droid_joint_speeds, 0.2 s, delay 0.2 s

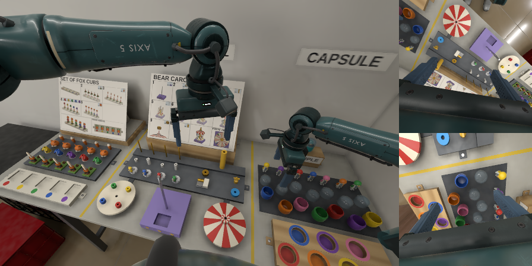R joints 57 68 -68 104 -103 85 -35, 421 -357 158, -1 1 -100, 93 -35 -1, 110. L joints 111 1 -96 83 -69 87 -100, 409 -77 360, 0 0 -100, 0 100 0, 110. Torso joints 494. Base. Head -10 40. Camera 113 -15 629, 75 -13 -64, -17 -98 0

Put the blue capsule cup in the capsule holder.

[-0.01, -0.02, 0.03, -0.01, 0.00, 0.03, 0.03, 0.00, 0.00, 0.00, 0.00, 0.00, 0.00, 0.00, 0.00, 0.00, -0.002, 0.000, 0.000, 0.00, 0.00, 0.00]
